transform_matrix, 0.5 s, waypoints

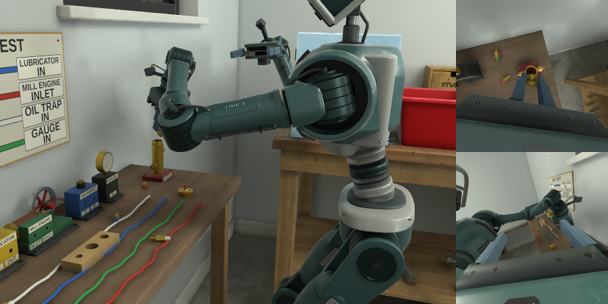R 323 -201 366, 17 98 -7, 98 -17 -10, 110. L 534 -14 163, 36 -19 -91, -45 -89 1, 23. Base. Camera -19 1129 438, 28 -92 -27, -95 -30 2
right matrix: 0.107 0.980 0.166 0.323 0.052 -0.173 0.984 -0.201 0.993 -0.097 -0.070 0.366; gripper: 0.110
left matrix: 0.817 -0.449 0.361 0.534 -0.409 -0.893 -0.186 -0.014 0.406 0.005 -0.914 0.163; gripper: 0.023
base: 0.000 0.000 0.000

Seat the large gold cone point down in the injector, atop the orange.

left matrix: 0.817 -0.450 0.361 0.549 -0.409 -0.893 -0.187 -0.022 0.406 0.005 -0.914 0.141; gripper: 0.017
base: 0.000 0.000 -0.001
